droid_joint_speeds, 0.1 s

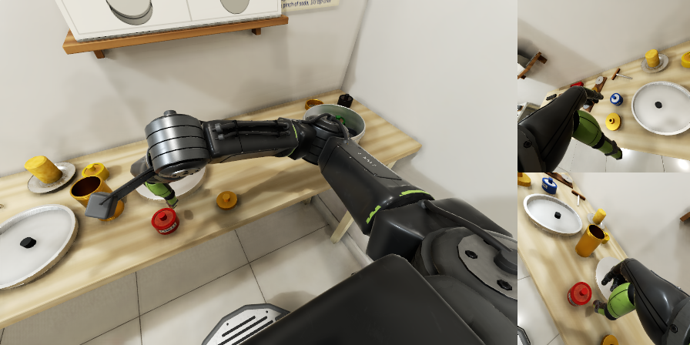R joints 74 18 -67 122 48 -97 62, 402 38 86, 4 2 -100, 88 47 4, 20, tips 15 22 124, 15 71 125, 6 43 74, -10 40 66, -21 39 60. L joints 109 89 -78 123 74 -96 56, 384 426 195, 3 1 -100, -89 -46 -3, 96, tips 15 12 123, 21 -106 124, 4 -106 125, -13 -107 122, -28 -104 102. Torso joints 305. Base. Camera 91 -31 450, 59 -29 -75, -44 -90 0

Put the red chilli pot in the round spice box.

[-0.03, -0.21, -0.12, -0.12, -0.14, 0.00, 0.09, 0.80, 0.000, 0.000, 0.000, 0.000, 0.000, 0.000, 0.000, 0.000, 0.000, 0.000, 0.000, 0.000, 0.000, 0.000, 0.000, 0.00, 0.00, 0.00, 0.00, 0.00, 0.00, 0.00, 0.00, 0.000, 0.000, 0.000, 0.000, 0.000, 0.000, 0.000, 0.000, 0.000, 0.000, 0.000, 0.000, 0.000, 0.000, 0.000, 0.000, 0.000, 0.000, 0.00]
